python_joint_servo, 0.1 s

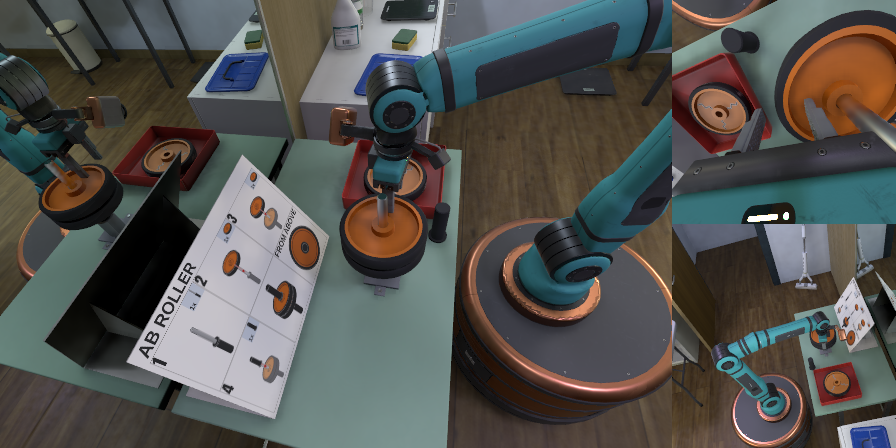R joints -23 -13 115 0 77 23, 486 178 187, 0 0 -100, 0 100 0, 56. Camera 368 645 734, 30 -53 -79, -93 -35 -12
arm.servo_j([-0.396, -0.220, 2.015, -0.002, 1.344, 0.397])
arm.gripper.move(0.056)

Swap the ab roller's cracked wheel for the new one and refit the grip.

arm.servo_j([-0.395, -0.222, 2.010, 0.000, 1.351, 0.395])
